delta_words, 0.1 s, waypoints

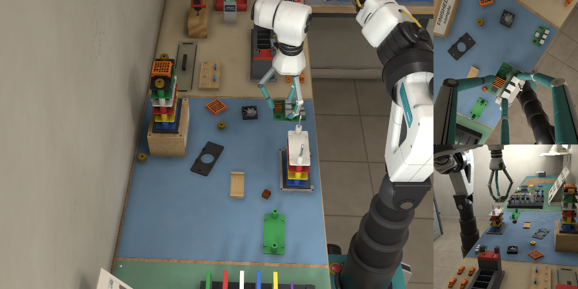R 165 1062 1054, -1 100 0, 100 1 -7, 57, tips 0 -32 198, 32 16 199, -33 16 199. Base. Camera 1283, -2 76 65, 100 2 0

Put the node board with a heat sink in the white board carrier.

R right 30 up 20 near 40 cw 3 close 14t500502499i490497498m511496498 B500500500
